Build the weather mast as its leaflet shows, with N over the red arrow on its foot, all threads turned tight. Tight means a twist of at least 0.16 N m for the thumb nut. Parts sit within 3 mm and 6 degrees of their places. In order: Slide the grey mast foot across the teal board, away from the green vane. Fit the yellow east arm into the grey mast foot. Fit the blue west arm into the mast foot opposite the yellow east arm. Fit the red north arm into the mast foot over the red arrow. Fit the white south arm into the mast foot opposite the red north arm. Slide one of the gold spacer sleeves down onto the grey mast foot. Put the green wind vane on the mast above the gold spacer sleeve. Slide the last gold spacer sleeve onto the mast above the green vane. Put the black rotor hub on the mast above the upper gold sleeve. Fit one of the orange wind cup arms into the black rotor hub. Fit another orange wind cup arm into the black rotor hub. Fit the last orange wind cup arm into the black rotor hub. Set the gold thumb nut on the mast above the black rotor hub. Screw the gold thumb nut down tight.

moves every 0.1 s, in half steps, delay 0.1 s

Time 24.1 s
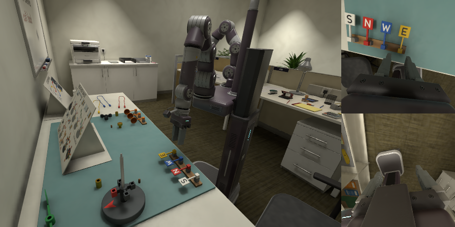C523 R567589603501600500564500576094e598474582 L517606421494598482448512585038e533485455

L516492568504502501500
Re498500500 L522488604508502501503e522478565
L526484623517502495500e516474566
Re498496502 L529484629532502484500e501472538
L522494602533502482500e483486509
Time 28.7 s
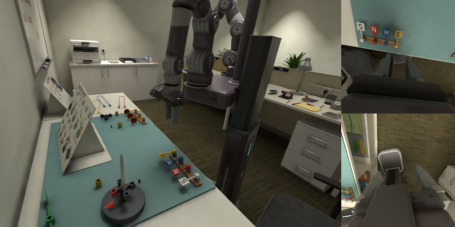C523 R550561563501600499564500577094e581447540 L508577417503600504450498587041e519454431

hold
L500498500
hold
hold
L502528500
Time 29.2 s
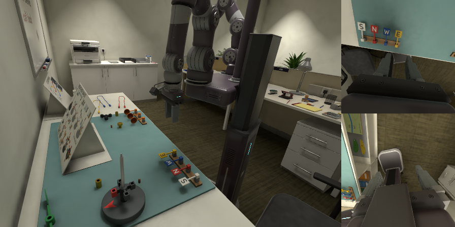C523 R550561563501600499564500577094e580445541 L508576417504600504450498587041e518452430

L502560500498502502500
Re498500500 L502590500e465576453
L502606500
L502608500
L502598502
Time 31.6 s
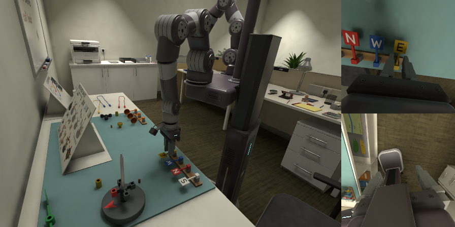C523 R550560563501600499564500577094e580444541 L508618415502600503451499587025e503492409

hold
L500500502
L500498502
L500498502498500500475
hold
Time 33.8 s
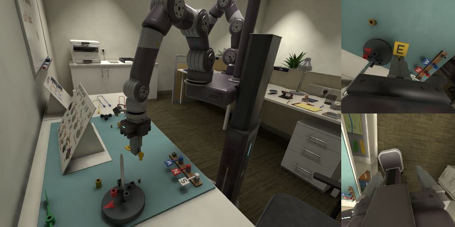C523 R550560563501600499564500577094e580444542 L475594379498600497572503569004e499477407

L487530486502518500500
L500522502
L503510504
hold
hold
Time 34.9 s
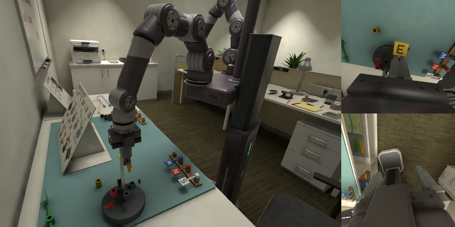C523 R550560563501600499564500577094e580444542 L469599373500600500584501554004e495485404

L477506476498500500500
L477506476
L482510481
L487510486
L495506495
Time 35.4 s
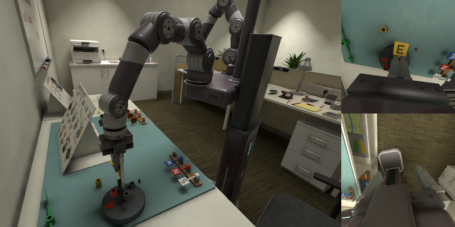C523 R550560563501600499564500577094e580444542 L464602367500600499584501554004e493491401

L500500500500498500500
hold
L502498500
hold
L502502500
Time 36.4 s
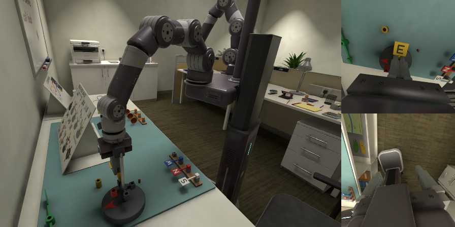C523 R550561563501600499564500577094e580444542 L463604366500600499584501555004e492493400

L502510500
L502506500
L502508500
L502508500
L502504500
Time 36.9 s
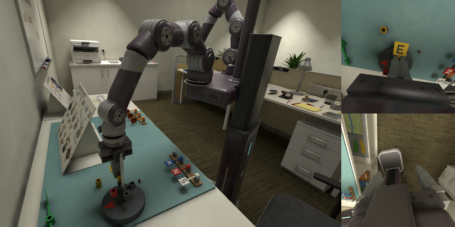C523 R550560563501600499564500577094e580444542 L463607366500600499584501554004e492496400

hold
hold
L500498500
hold
hold
hold
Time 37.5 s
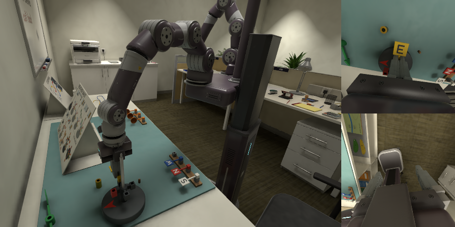C523 R550560563501600499564500577094e580444542 L463607366500600499584500555004e492496400

L502498502
hold
hold
hold
L500498502500500500514
hold
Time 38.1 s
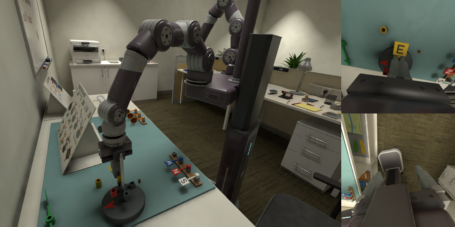C523 R550560563501600499564500577094e580444542 L463607366500600499584501555004e492496400

hold
hold
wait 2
L504472501
L511450504497494505504
L534446522486470515500
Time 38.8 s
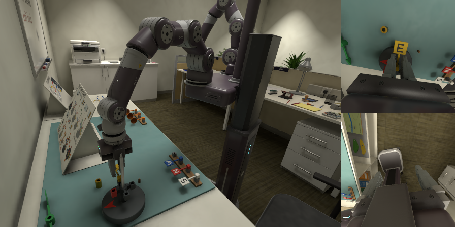C523 R550560563501600500564500577094e580444542 L463604366499600499584501555019e492494400

L565460545478444524505
L590476563482424525500
L606492573494414521505
L611506576508412511500
L613516578520412500505
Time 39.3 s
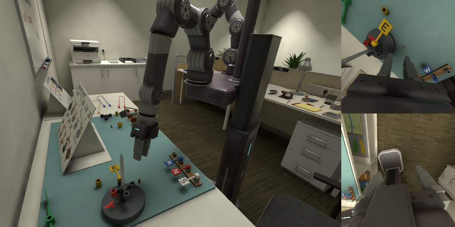C523 R550560563501600499564500577094e580444542 L487598382488598483529520594032e506476410

L615524579527410493500
L612530582529412491503
L598542574525420492500
L580550563519434491500
L550550540513462494500
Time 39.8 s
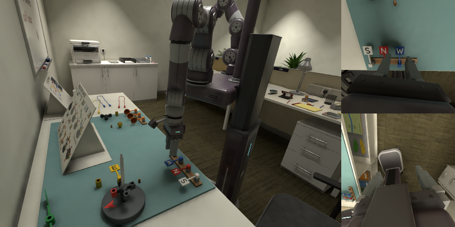C523 R550560563501600499564500577094e580444542 L511605399499600499462501592040e515478409

L520546519506486497500
L503528506502498498500
hold
L500498502500500500500
hold
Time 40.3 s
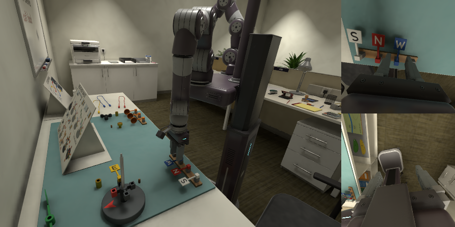C523 R550560563501600499564500577094e580444542 L516613403502600503451498587040e517487406

L502498500
hold
hold
hold
L498516500500500500494
L498532500498500500485
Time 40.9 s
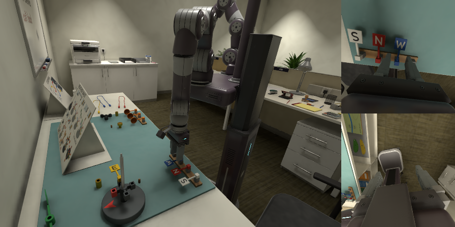C523 R550560563501600499564500577094e580444542 L516613403502600503451498587040e517487406

L500534500
L500524500
L500512500
hold
hold
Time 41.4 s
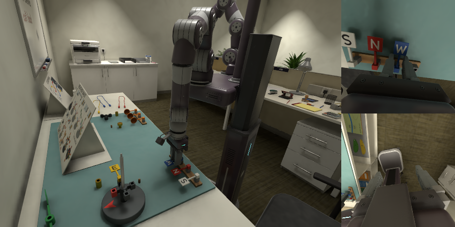C523 R550560563501600499564500577094e580444542 L515620403502600502451499587025e517494407

hold
L500498502500500502475
hold
hold
hold
hold
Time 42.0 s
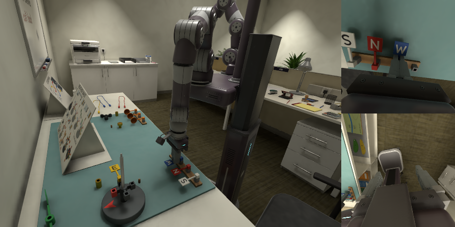C523 R550560563501600499564500577094e580444542 L515620403501600503451498587004e518494408

hold
L500474500
L499448496500504500500
L499434484496522501500
L499432470490544504500
L500446451487570504500
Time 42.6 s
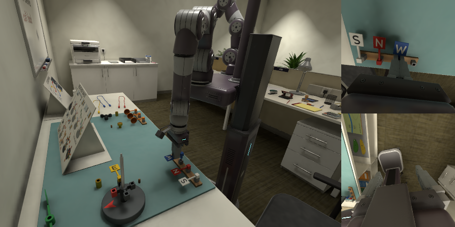C523 R550560563501600499564500577094e580444542 L515611401501600501457499590004e518485407

Re502500500 L499464439482590501500e511470482
Re504500499 L498476433479598498500e505480469
L496482430477600496500
L496482430476602492500
L492480432478602488500
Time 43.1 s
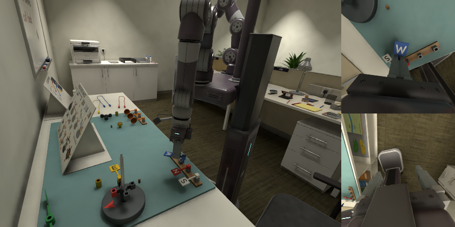C523 R550560563501600499564500577094e580444542 L514602385496599486534515593004e521477405

L488480433477600484500
L485482436476600480500
L479482437476600478500
L472482436475600476500
L469484438477600474500
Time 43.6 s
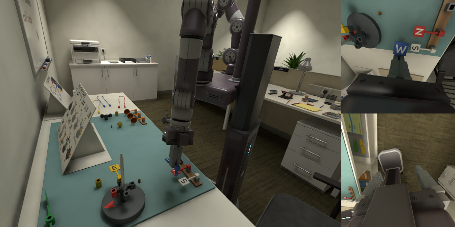C523 R550560563501600499564500577094e580444541 L510597365491595470598514515004e522476403

L467484439479600471500
L464486443480598469500
Re502500500 L460486446482598467500e483508487
Re504500499 L457488451486598466500e478506479
L456490455490596467500
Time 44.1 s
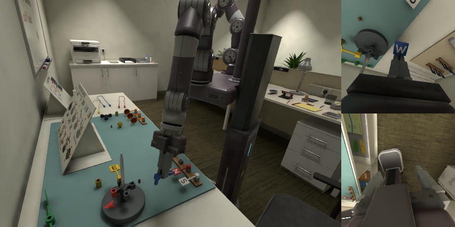C523 R550560563501600499564500577094e580444541 L501594351487592464578487438004e519478400

L464492468495572474500
L476494482499546484500
L488496492501526492500
L496496499500512498500
hold
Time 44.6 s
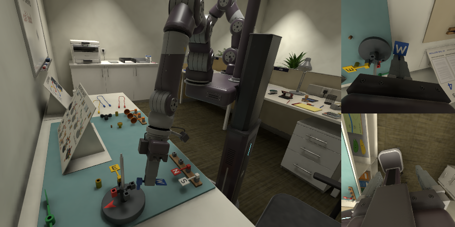C523 R550560563501600499564500577094e580445541 L493593343487594468527472408004e513478393

hold
hold
L501496496501508496500
L496492490503516493500
L492490487505518493500
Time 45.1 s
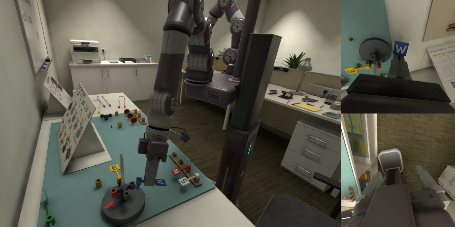C523 R550560563501600499564500577094e580445541 L492592342488594469520472406004e512477392

L486494478506534489500
L478500465509556480500
L467492465512574476500
L461476474514582477500
L453478486517586479500
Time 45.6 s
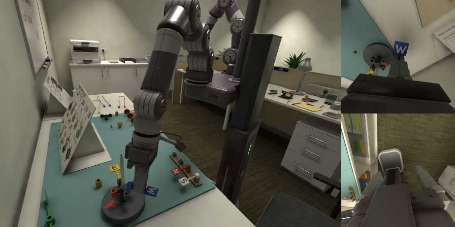C523 R550560563501600499564500577094e580445541 L486590335492598482473480406004e510482389

L447496497517586481500
L450522503516576487500
L458544505513560492500
L474550503508538497500
L488540502504518497500
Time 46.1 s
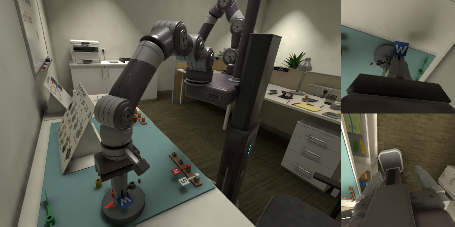C523 R550560563501600499564500577094e580445541 L474595335499600499418499442004e502497386

L498522502
L503508504
hold
hold
hold
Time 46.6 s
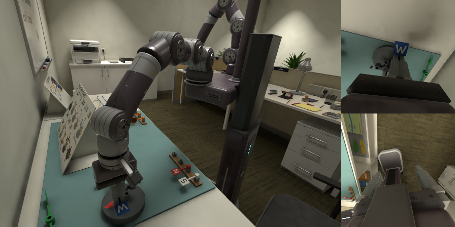C523 R550560563501600499564500577094e580445541 L473600335500600500416500446004e501504385

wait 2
L500498502
hold
L508500509
L518502519
L523502526
L524504530
L521506525
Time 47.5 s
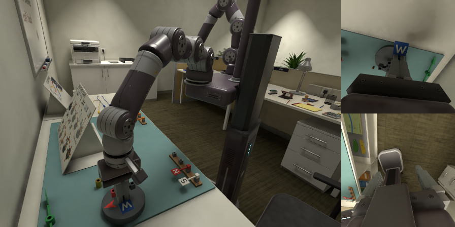C523 R550560563501600500564500577094e580445541 L476600337500600500416500446004e502500386

L518510519
L510508512
hold
hold
hold
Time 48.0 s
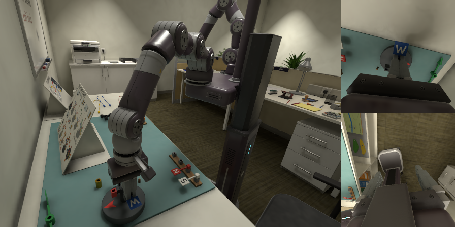C523 R550560563501600500564500577094e580445541 L479603341500600500416500446004e503498386

L500500502
L500504500
L500508500
L500508502
L500508502
L500508502
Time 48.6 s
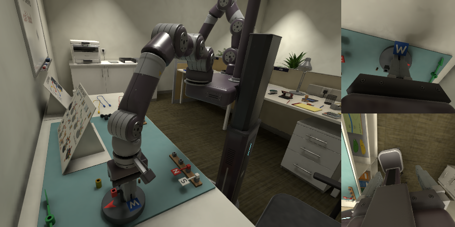C523 R550560563501600499564500577094e580445541 L479604341500600500416500446004e503499386

L502508502
L502508502
L500508502
L500508502
L500504502
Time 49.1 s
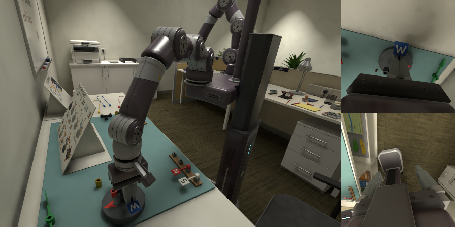C523 R550560563501600499564500577094e580445541 L479607341500600500416500446004e502501385

hold
L500504502500500500500
hold
L500498500
hold
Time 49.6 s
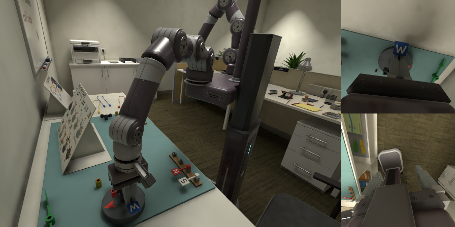C523 R550560563501600499564500577094e580445541 L479607341499600500416500446004e503502385

hold
hold
hold
L500498502
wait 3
L500498502500500500514
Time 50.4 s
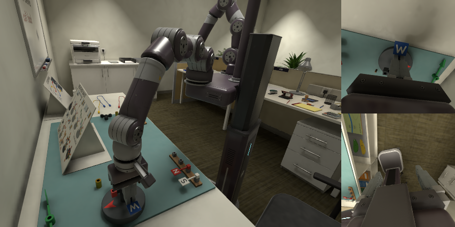C523 R550560563501600499564500577094e580445541 L479607341500600500416500446004e502502385

hold
hold
hold
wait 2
L502472502498498500500
L506450501494490503500
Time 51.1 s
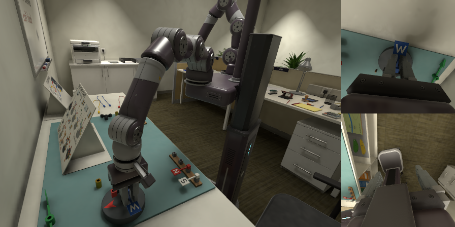C523 R550560563501600499564500577094e580445541 L479607341500600500416500446018e502502385

L518448501484466511500
L533462502473438521503
L541476501466424528500
L543488501467422530500
L533494500474438527500
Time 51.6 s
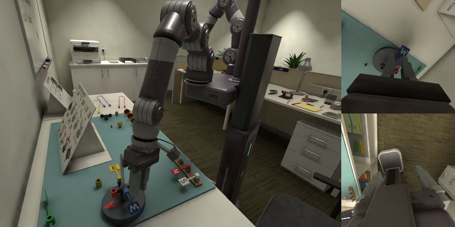C523 R550560563501600500564500577094e580445541 L486597341489597477451474417021e508485389

L520494500482458524500
L516494499487470519500
L518496501489470518500
L521496502489468518503
L527494505487452531500
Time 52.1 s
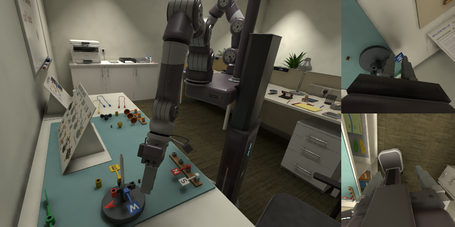C523 R550560563501600500564500577094e580445541 L492596341482589457491455411021e512481390

L538494510486432545500
L547494516489420555500
L551496522496416560504
L550498528505414562500
L549502536515412562500
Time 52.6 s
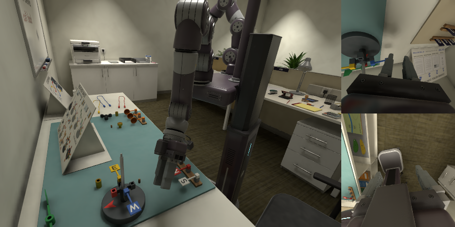C523 R550560563501600500564500577094e580445541 L503595344480576438565463434028e517483390

L546504541525412559500
L543506545530414556504
L540510552534414553500
L536510555537412548500
L532510555538410544500
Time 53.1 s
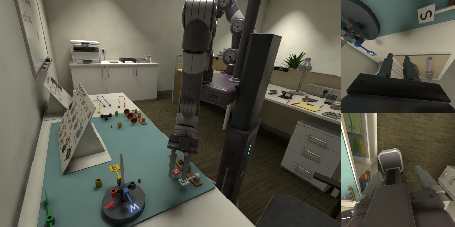C523 R550560563501600500564500577094e580445541 L514598356487583445598517503032e522481390

L526510554538410540503
L522512557537408536500
L519514560536406532500
L513514563537406526500
L509512563538404520504
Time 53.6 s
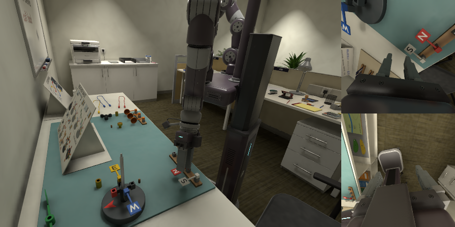C523 R550560563501600500564500577094e580445541 L521601371494595468551531580035e525478391

L507512564537402514500
L507514562536404508500
L506520560531410503500
Re502500500 L505528554528418499500e490526479
L503536538518444499500
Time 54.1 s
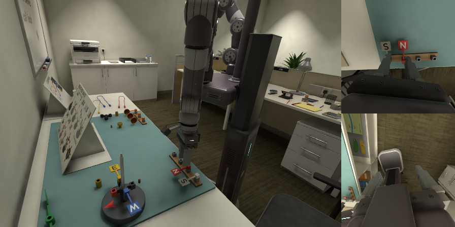C523 R550560563501600499564500577094e580445541 L522607388500600499461501592039e523480390

L501540518508474499500
L501528506
L501510504
L500500502500500500500
hold
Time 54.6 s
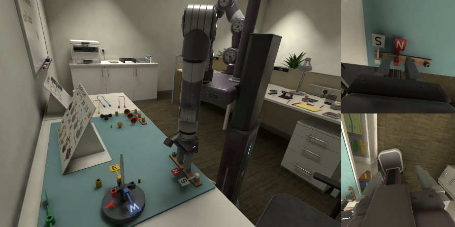C523 R550560563501600500564500577094e580445541 L523613390501600503451498587039e522486387

hold
L502516502498500500496
L502532502498500500486
L500534502
L500526500
L500514502
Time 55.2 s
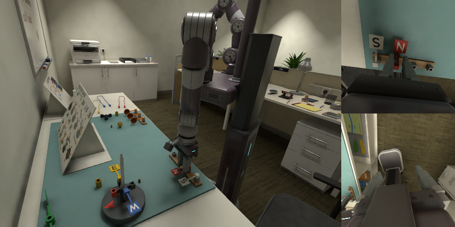C523 R550560563501600499564500577094e580445541 L523619390501600503451498587025e522492385

hold
hold
L500496502500500500475
hold
L500498500
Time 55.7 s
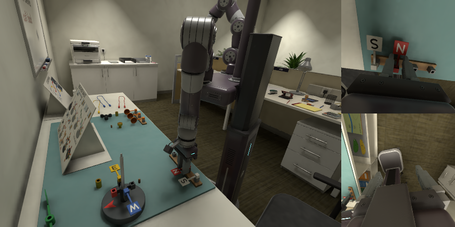C523 R550560563501600499564500577094e580445541 L523621390501600503451498587020e522494384

hold
hold
hold
L498472500
L494446499498500500500
L476428488492500501500
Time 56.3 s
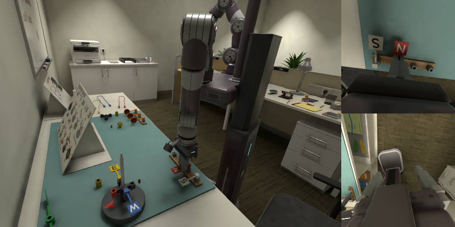C523 R550560563501600500564500577094e580445541 L523617390501600503451498587004e522492385

L453426478485500505500
L420440463475498510500
L392456450469498518500
L374464443465498522500
L370464442466498526500
